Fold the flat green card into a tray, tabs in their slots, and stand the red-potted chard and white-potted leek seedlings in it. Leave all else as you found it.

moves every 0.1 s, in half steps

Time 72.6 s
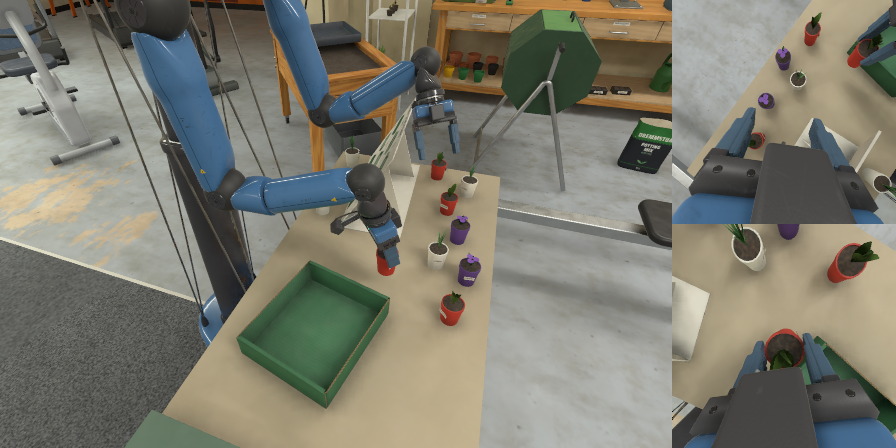C541 R527660406527596508530500405053e432620419 L566627465516585450401514493078e487616514

R458502441500516500500 L531522554513534496500
R461502440500514500500 L530526562513536496500
R461500440500514500500 L528526565513534497500
R460502442500514500500 L521522557511526496500
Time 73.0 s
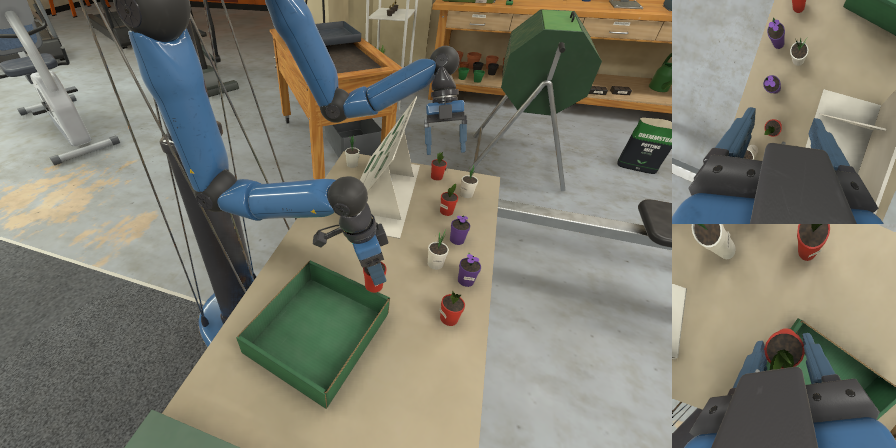C541 R518659394528596506519500402053e428621419 L573632479505589455404516521078e496613516

R461502440499514502500 L513518545508520493500
R459502439499514502500 L510516538506518492500
R458502441500516500500 L508514538508518493500
R460502442500516500500 L509516540508516493500
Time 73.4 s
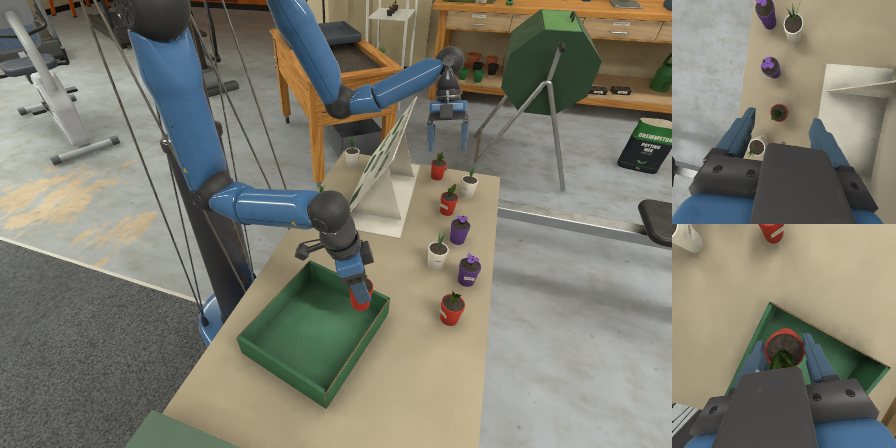C541 R510660381528596503508501400053e425621419 L577636489503591459409519536078e498612519

R461502440498514499500 L508516542506516492500
R461502440498514499500 L509518545508518493500
R462502445500514500500 L510518547508520493500
R475502465 L513524564511524492500
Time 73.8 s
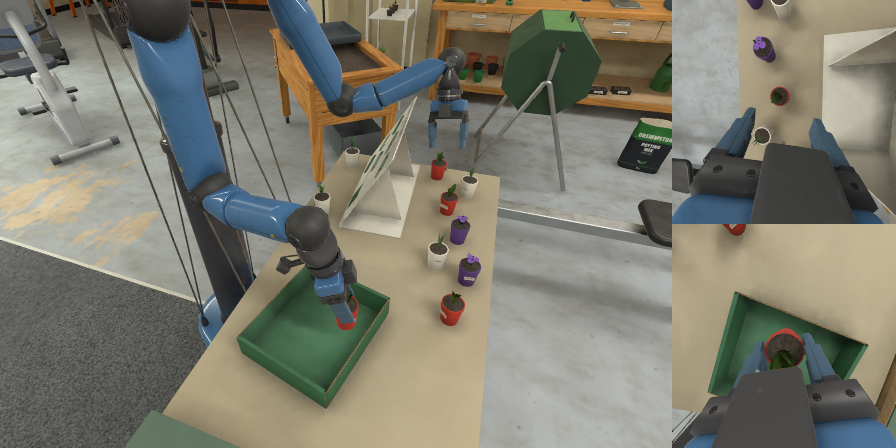C541 R502660369528596499497500400053e424621419 L579640499502593463416522550078e499611521

R491502487 L515532581514530494500
L513536587515534496500
R498500499 L510536583515534501500
L506530563512528504500
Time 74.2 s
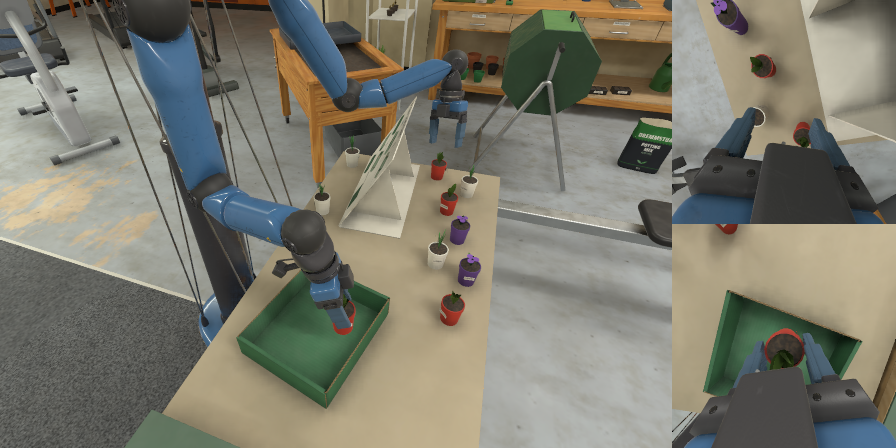C541 R501660367528596499496500400053e424621419 L583648517497596473431517571078e504609526

R496502498 L503522544509520504500
L500516536508518506500
L500516536508518506500
L500516536507516508500
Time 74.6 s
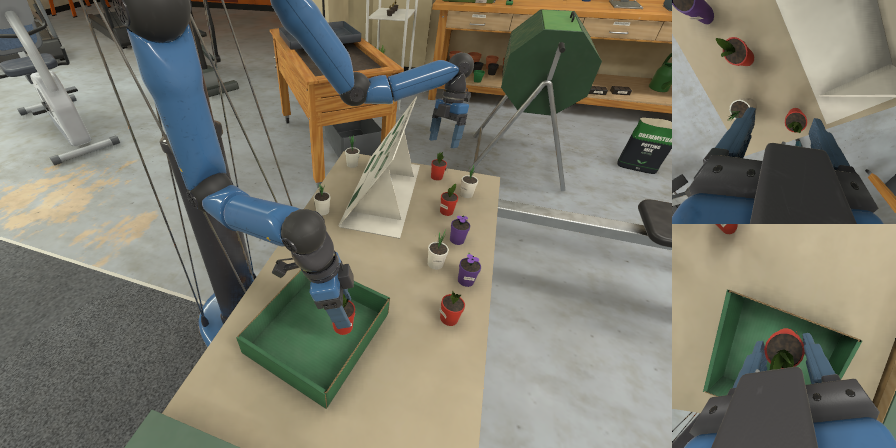C541 R501660367528596499496500400053e424621419 L584652527488597480442510581078e509605528

L502518537505516512500
L502518537506518514500
L501514534504516513500
L499508520503510508500
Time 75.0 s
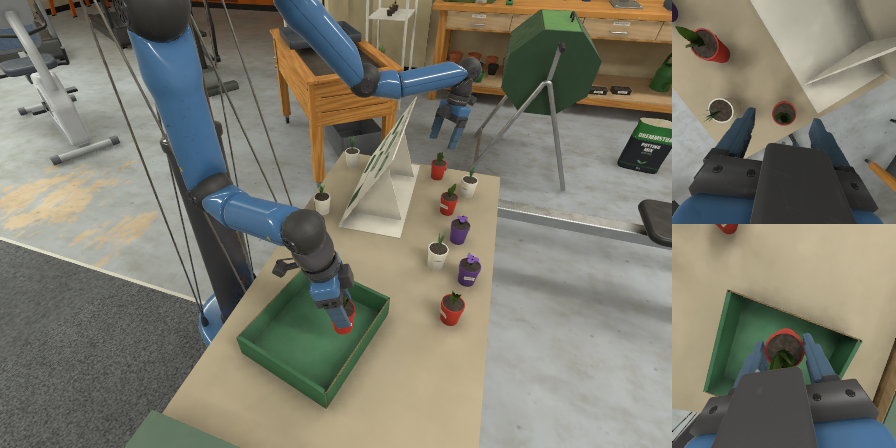C541 R501660367528596499496500400053e424621419 L586656535476596486452501588078e517599531

hold
hold
hold
L495498497
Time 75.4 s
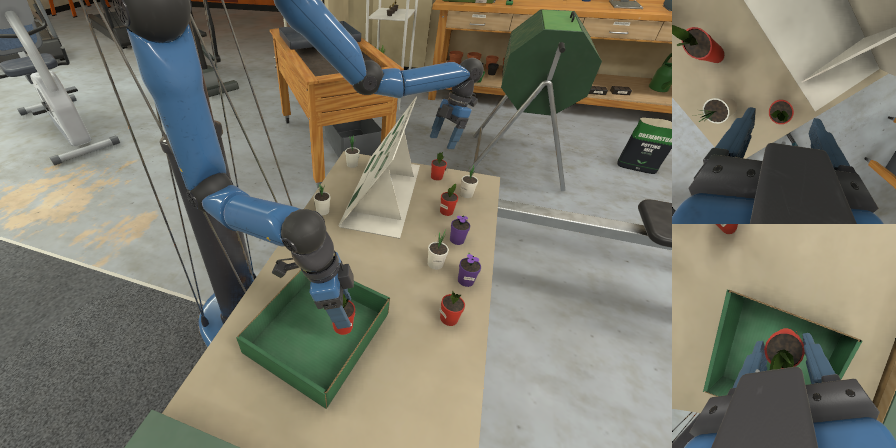C541 R501660367528596499496500400053e424621419 L586656536475596487454500589078e518599531

hold
R499502497
hold
R499502497
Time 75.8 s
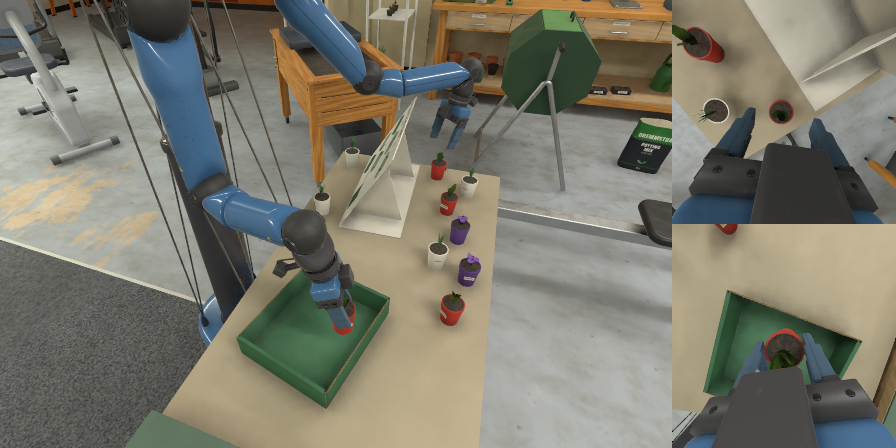C541 R501660367528596499496500400053e425621419 L586656536475596487454500589078e518599531

hold
hold
hold
R496544498 L495538497
R495580497 L496574496
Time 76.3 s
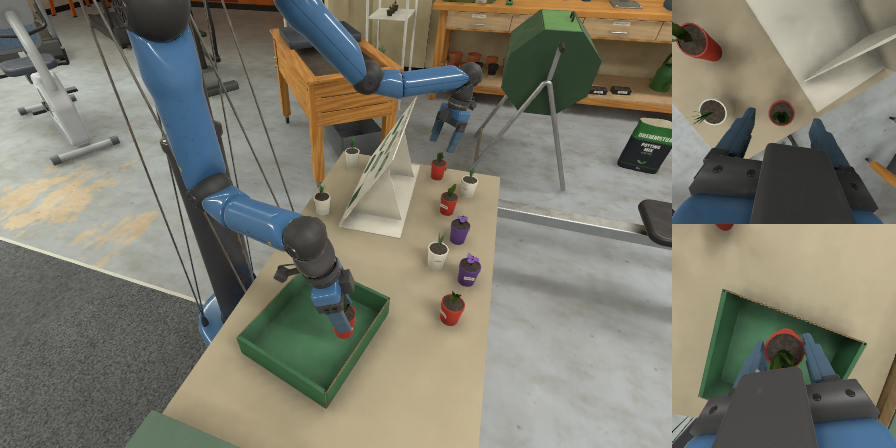C541 R501663367528596499496500400053e424621419 L586660536475596487454500589078e518598531

R495578497 L494582495
R496560498 L496574496
R496544498 L493558496
R496528498 L488532496
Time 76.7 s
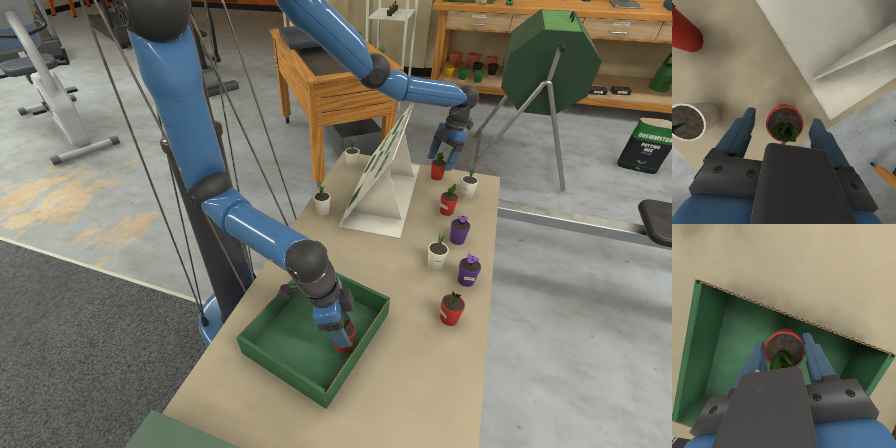C541 R501678367528596499496500400053e423621420 L587678535475596487454500589078e523594531

R496514498500502500514 L486510497501500498473
R496506498 L486500497
R496504498500500500500 L486496497500500500500
hold
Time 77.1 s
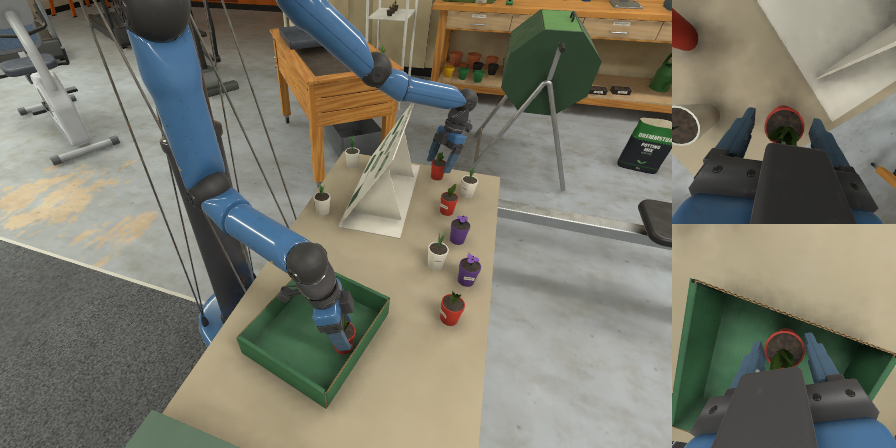C541 R501679367528596499495500400058e423621420 L586679535475596487454500589078e524593531

L487494498
hold
hold
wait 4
L487490500
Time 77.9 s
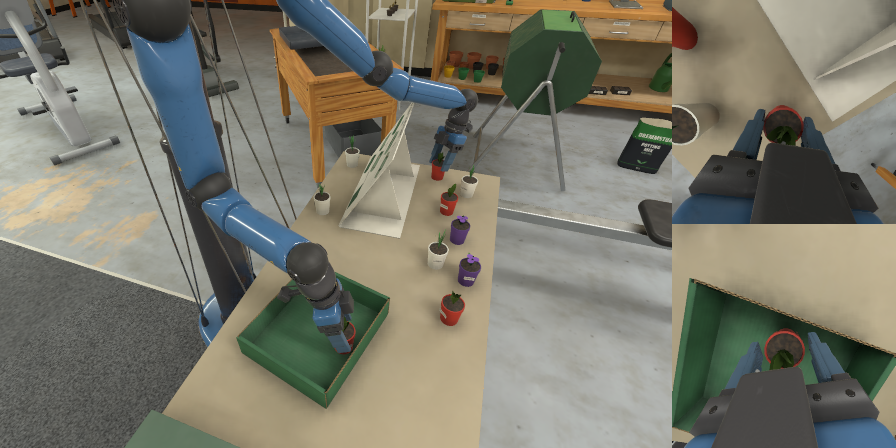C541 R501679367528596499495500400067e423621420 L586680535474596487454500589052e524592532

hold
hold
hold
R496488498 L489474490501500498500
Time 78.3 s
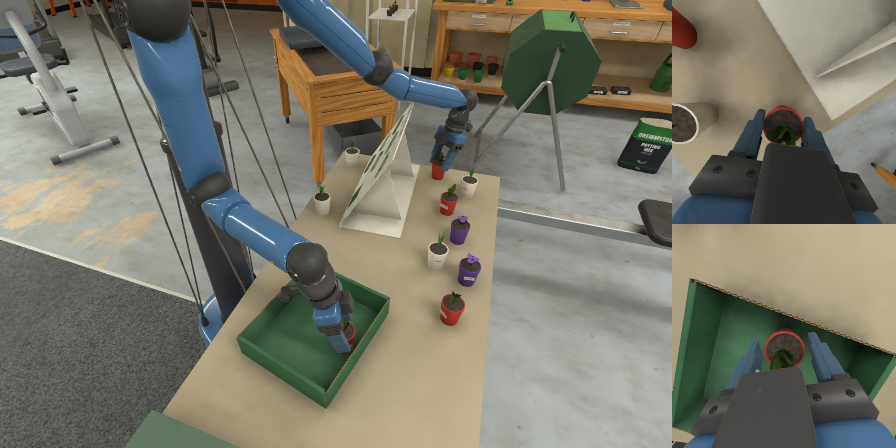C541 R501679367528596499495500400067e423621420 L587679536474596487454500589052e525592532

R496474498 L492458485
R496468498 L491452482499500497500
R496468498500500500512 L492452480499498497500
R499458497 L496450458499496497500
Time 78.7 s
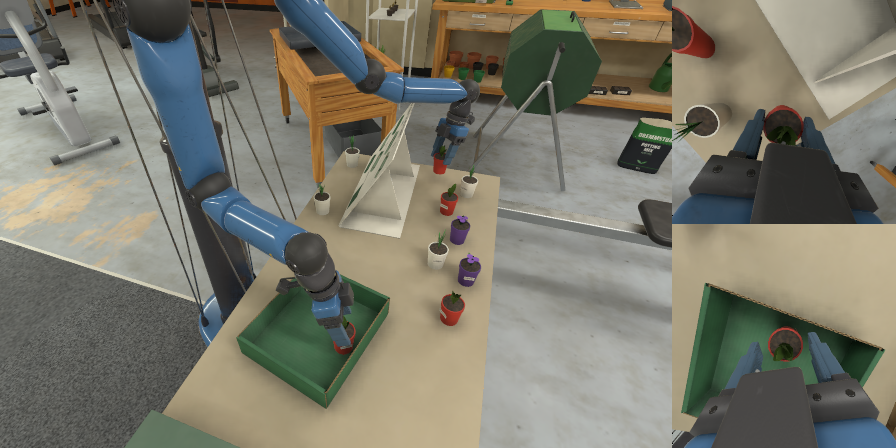C541 R501673367528596499495500400067e423621420 L586671533476596487454501589052e519598530

R499444497500502500500 L502446429499496497500
R499440497501504498500 L503442412500496496500
R498442495501506498500 L503442408498496495500
R500452491499512497500 L503442408498494495500
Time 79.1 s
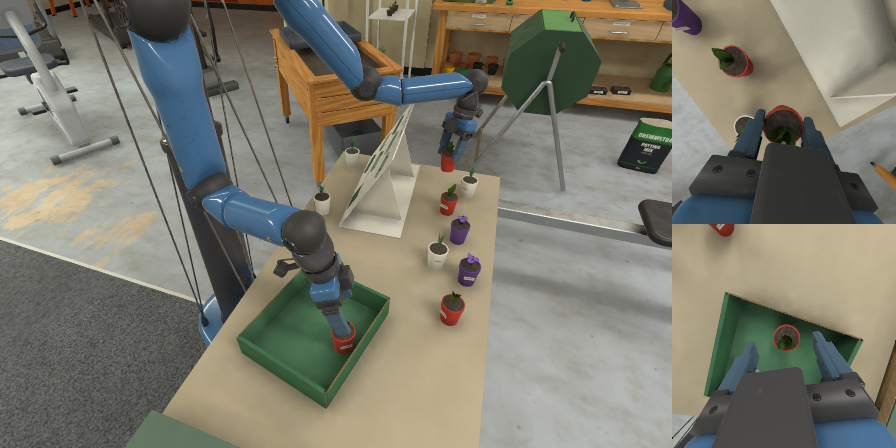C541 R501659367528596498492500400079e424621419 L588658515480597485450503587052e516600523

R501462489498518495500 L503442410499494493500
R503468490497522492500 L491446411496498489500
R503470490497524492500 L476456410496500487500
R501470489499524493500 L462470405496500487500
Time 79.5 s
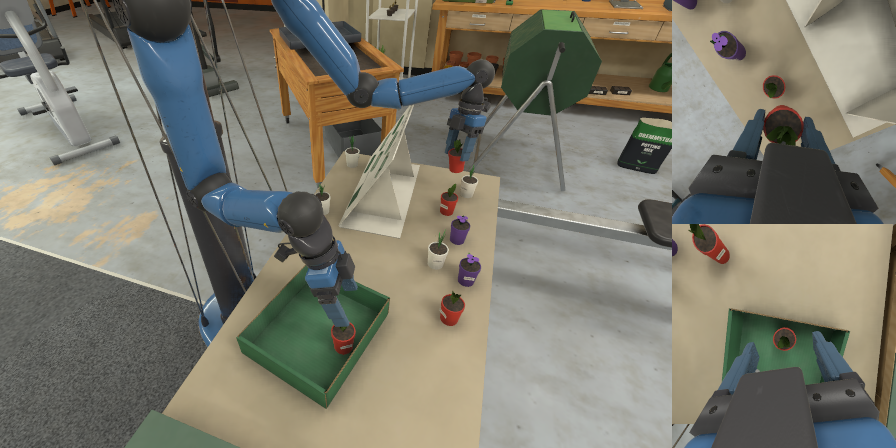C541 R502650365532594491476498403079e424621419 L587647496488598483449509585052e512603515

R499468488498522495500 L457480403496498491500
R501468489496522494500 L454488403495496497500
R504470488497522492500 L452492403495494502500
R504474487497522492500 L449494405496492504500
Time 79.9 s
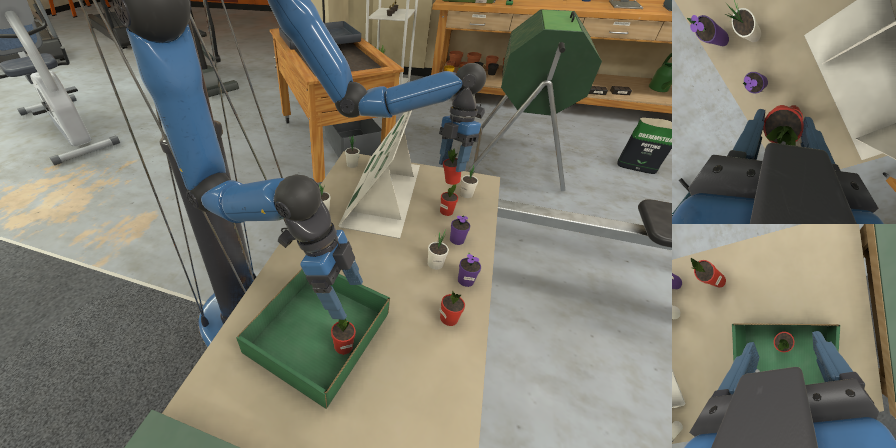C541 R503643363535592483460498408079e424621419 L577643475492598479447513583052e505607508

R504478482496524494500 L443496409497492505500
R506484479498524495500 L436498412497490505500
R508490475499522493500 L430498416499488506500
R510498471497522492500 L429500418500486509500
